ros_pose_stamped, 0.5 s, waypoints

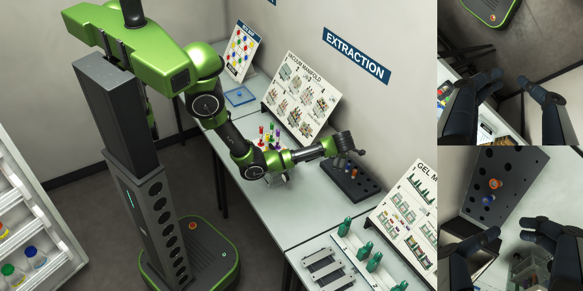R 565 -477 938, 11 5 -99, -94 -33 -13, 28, tips 0 -23 130, 12 22 130, -12 22 130. L 203 481 946, 7 -12 -99, -50 86 -14, 22, tips 0 20 146, 12 -19 146, -12 -18 146. Base. Camera -482 -950 2148, 45 54 -71, 72 -69 -7
right_pose: {position: {x: 0.5645, y: -0.4766, z: 0.9376}, orientation: {x: -0.815, y: 0.577, z: -0.032, w: 0.054}}
right_gripper: {position: 0.0275}
right_thumb: {thumb_x: 0.0000, thumb_y: -0.0229, thumb_z: 0.1298}
right_index: {index_x: 0.0115, index_y: 0.0217, index_z: 0.1303}
right_middle: {middle_x: -0.0115, middle_y: 0.0217, middle_z: 0.1305}
left_pose: {position: {x: 0.2026, y: 0.4813, z: 0.9462}, orientation: {x: -0.260, y: 0.963, z: -0.066, w: 0.018}}
left_gripper: {position: 0.0222}
left_thumb: {thumb_x: 0.0000, thumb_y: 0.0204, thumb_z: 0.1458}
left_index: {index_x: 0.0115, index_y: -0.0192, index_z: 0.1462}
left_middle: {middle_x: -0.0115, middle_y: -0.0185, middle_z: 0.1464}
base: {forward: 0.0000, left: 0.0000, turn_left: 0.000}

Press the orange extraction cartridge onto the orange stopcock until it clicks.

right_pose: {position: {x: 0.6214, y: -0.5265, z: 0.9036}, orientation: {x: -0.769, y: 0.637, z: -0.038, w: 0.047}}
right_thumb: {thumb_x: 0.0000, thumb_y: -0.0229, thumb_z: 0.1299}
right_index: {index_x: 0.0115, index_y: 0.0219, index_z: 0.1303}
right_middle: {middle_x: -0.0115, middle_y: 0.0225, middle_z: 0.1304}
left_pose: {position: {x: 0.2027, y: 0.4810, z: 0.9463}, orientation: {x: -0.260, y: 0.963, z: -0.066, w: 0.018}}
left_gripper: {position: 0.0223}
left_index: {index_x: 0.0115, index_y: -0.0193, index_z: 0.1461}
left_middle: {middle_x: -0.0115, middle_y: -0.0189, middle_z: 0.1460}
